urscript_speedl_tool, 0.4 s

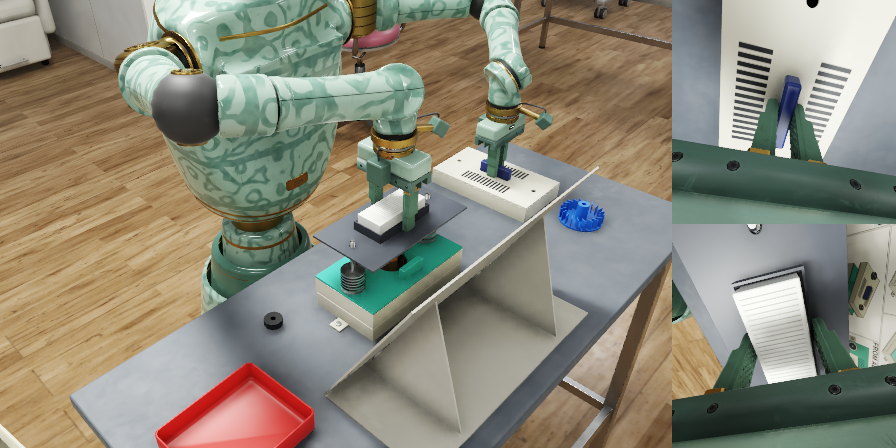R 75 576 831, 1 100 1, 70 0 -71, 56. L 318 686 1149, 1 100 0, -71 0 -71, 13. Base. Camera 1536, -2 58 81, 100 3 0

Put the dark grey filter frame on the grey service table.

speedl(in_tool([-0.107, -0.063, -0.140, 0.00, 0.00, -0.02]), a=5) # right
rq_move(148) # right
speedl(in_tool([0.000, 0.000, 0.000, 0.00, 0.00, 0.00]), a=5) # left
rq_move(255) # left
set_base([0.000, 0.000, 0.000])
